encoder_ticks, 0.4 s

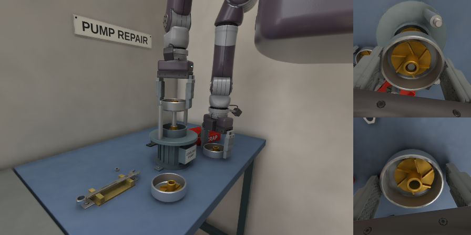R joints -14 37 86 56 -102 0 41, 303 -130 21, 1 0 -100, -96 26 -1, 94. L joints -29 48 8 110 -2 15 -44, 386 11 194, 0 1 -100, 97 26 0, 82. Torso joints 861. Base. Camera 56 447 276, 58 -79 -23, -80 -60 3
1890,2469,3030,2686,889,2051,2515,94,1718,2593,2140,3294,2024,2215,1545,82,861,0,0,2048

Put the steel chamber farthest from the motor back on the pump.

1890,2468,3032,2685,889,2051,2516,94,1715,2663,2164,3249,1995,2163,1576,69,862,0,0,2048
